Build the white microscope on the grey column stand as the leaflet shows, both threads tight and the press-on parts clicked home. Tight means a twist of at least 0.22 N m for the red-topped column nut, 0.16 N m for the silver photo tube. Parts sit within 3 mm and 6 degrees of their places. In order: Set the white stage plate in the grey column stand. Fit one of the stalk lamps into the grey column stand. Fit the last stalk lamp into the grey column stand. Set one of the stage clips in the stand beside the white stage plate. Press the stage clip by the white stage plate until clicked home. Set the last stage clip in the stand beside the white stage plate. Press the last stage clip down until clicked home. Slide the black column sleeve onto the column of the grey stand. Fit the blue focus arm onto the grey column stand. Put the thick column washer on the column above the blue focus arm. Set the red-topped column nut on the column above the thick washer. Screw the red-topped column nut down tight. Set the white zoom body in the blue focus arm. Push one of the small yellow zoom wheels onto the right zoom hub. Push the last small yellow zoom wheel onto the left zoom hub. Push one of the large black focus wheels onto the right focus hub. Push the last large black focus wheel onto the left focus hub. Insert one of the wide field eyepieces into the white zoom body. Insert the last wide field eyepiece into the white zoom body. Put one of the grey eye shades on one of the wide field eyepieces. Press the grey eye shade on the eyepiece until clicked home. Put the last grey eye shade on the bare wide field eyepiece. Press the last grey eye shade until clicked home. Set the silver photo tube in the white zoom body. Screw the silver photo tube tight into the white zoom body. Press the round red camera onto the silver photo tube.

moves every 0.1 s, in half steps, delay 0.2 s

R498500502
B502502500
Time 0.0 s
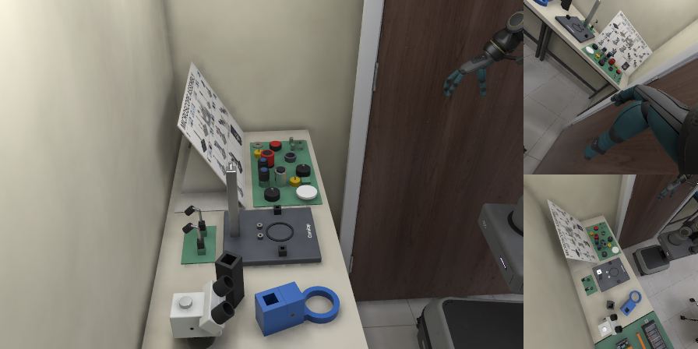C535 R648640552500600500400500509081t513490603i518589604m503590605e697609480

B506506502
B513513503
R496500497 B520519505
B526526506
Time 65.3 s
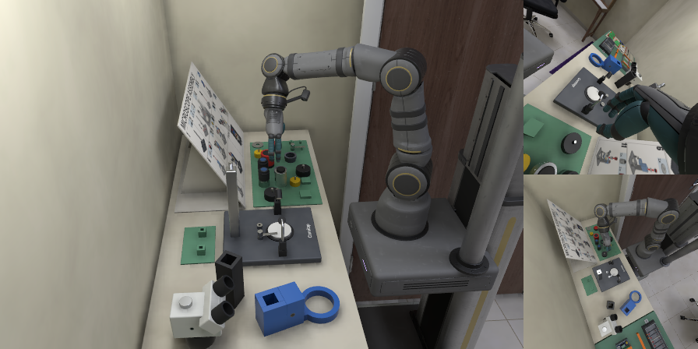C535 R512656506500600499479499402023t512522605i520557606m505557605e580599493

R534518653502526498500
R534526651502528500500
R533536649502528500500
R532548644502528500500
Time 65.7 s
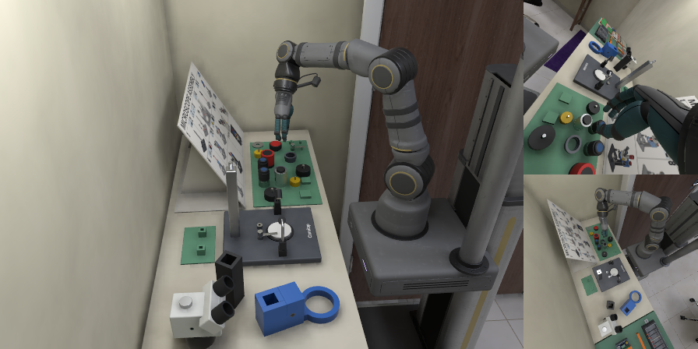C535 R519659537500600499461499408023t512522605i520557606m505557605e575602501

R531562638502528498500
R527580623502530500500
R523592602502528500500
R514592566502520500500
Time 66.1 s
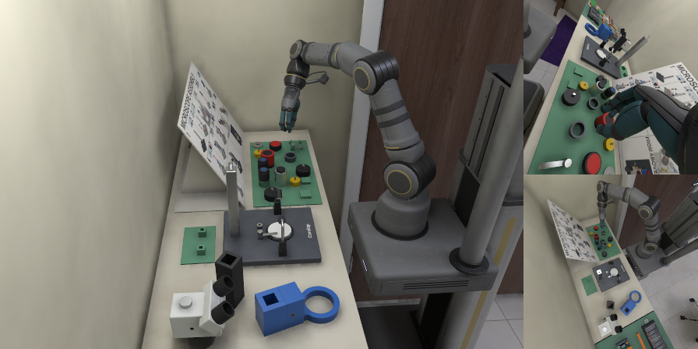C535 R525670560500600499445499416023t512522605i520557606m505557605e569609513

R506578534502512500500
R500550510502506500500
hold
hold
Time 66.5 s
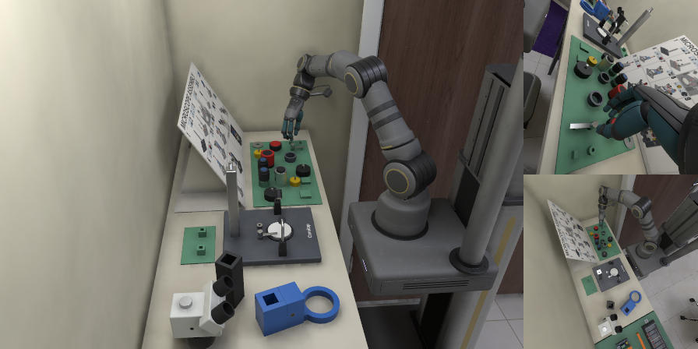C535 R526682567500600499439499420023t512522605i520557606m505557605e567614520

hold
R498520498
R498538498502502500500t500505500i500496500m500497500
R500536498t500507500i500494500m500495500
R500520498t500507500i500494500m500495500
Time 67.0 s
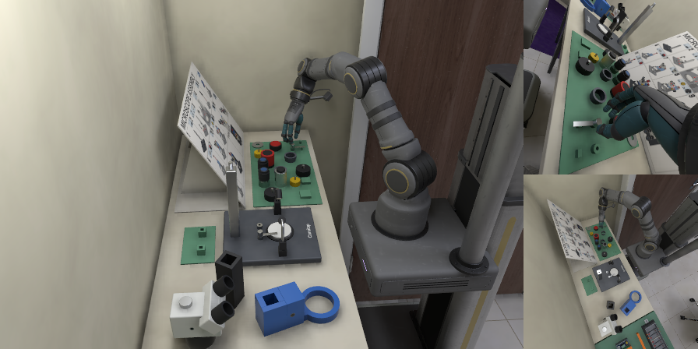C535 R526685567500600500439500421023t512522605i520557606m505557605e566614520

Rt500506500i500493500m500495500
R498500500t500506500i500493500m500495500
Rt500501500i500493500m500495500
Ri500494499m500495500
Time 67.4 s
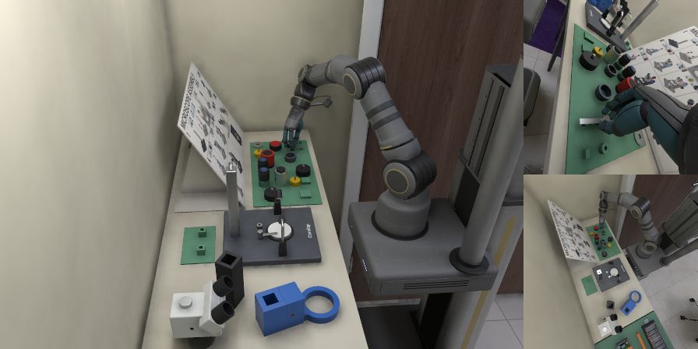C535 R526689567500600501438500421009t512529605i520550606m505551605e566614521

Rt501507498i499497499m500498499
Rt501513496i499497498m500498498
R500500500t502517494i498496497m500497497
Rt501515495i498494497m500495497
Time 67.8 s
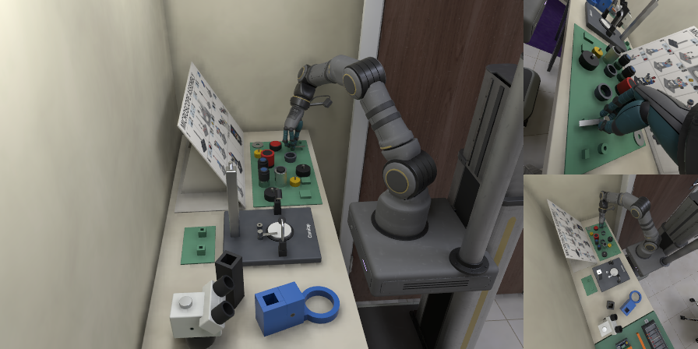C535 R526688567500600501438500421006t513529605i521546606m505549606e566615521

Rt501513496
hold
hold
hold
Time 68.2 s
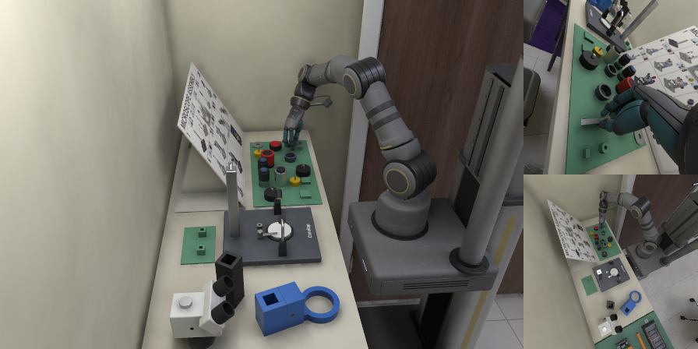C535 R526689567500600501438500421005t512531605i520547605m506550605e566615521

hold
R497472495
R496444489
R487416459
R479406427
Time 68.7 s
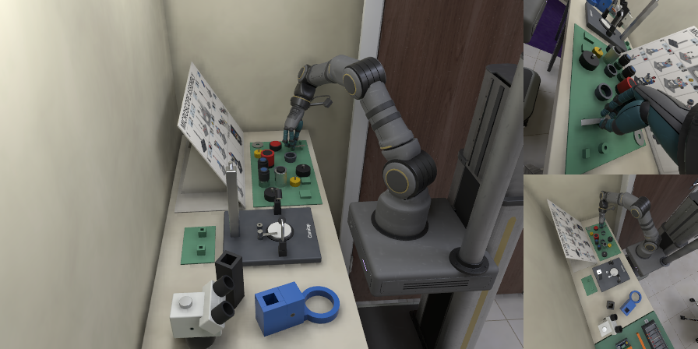C535 R526685566500600501438500421005t512531605i520547605m506550605e567613519

R471408395
R466416378
R464426367498498500500
R461434362
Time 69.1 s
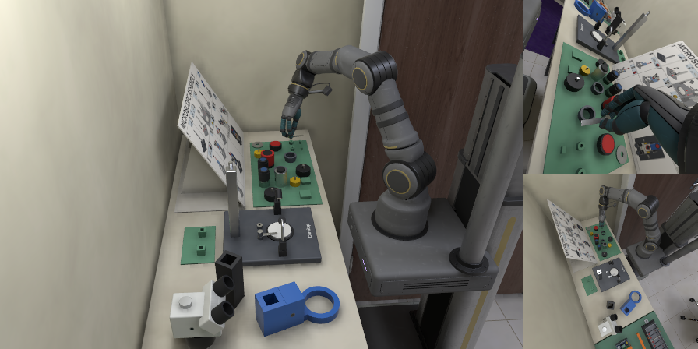C535 R522670553499600501438501421005t512531605i520547605m506550605e573604506

R462442358
R460448358
R460452356498500502500
R459458354
